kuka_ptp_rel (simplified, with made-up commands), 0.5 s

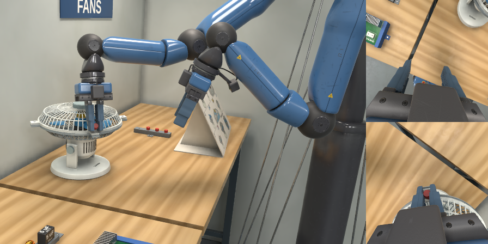R joints -13 46 47 15 -94 -93, 655 -27 1035, -7 25 -97, 96 28 0, 14. L joints -14 0 132 0 -110 0, 447 122 1108, 36 -9 -93, -24 -97 0, 66. Torso joints 830. Base. Camera 691 1084 1376, -24 -93 -27, -97 23 8

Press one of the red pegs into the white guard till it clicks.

R: PTP_REL {A1 0.23, A2 -0.20, A3 0.42, A4 -0.02, A5 -0.24, A6 -0.17}
R: GRIP(0.1)
L: PTP_REL {A1 0.01, A2 -0.11, A3 0.17, A4 0.00, A5 -0.01, A6 0.00}
SET_base({forward -0.4, left 0.0, turn_left 0.01})
